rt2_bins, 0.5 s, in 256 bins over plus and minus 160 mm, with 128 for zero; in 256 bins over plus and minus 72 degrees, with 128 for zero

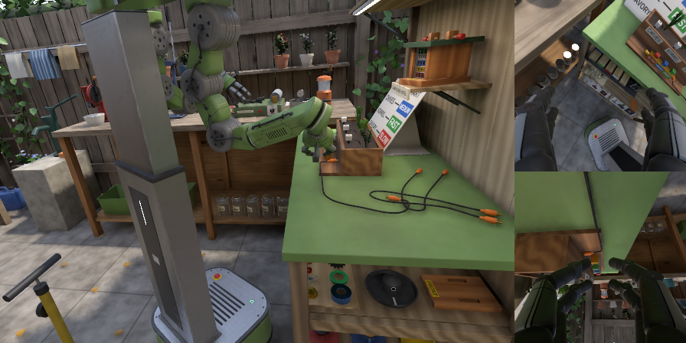R 323 -382 124, 67 37 -64, -48 88 0, 25, tips 19 -20 146, 18 20 147, -18 20 146, -18 -20 146. L 550 223 228, 37 -47 -80, -39 -86 32, 126, tips 18 74 147, 18 -74 147, -18 -74 147, -18 74 147. Base. Camera -488 -891 451, 65 66 -38, 68 -72 -9

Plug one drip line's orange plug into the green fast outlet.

0 145 133 75 128 128 142 205 128 128 128 128 128 128 128 128 128 128 128 128 128 128 128 128 128 128 0 128 128 128 128 128 128 128 128 128 128 128 128 128 128 128
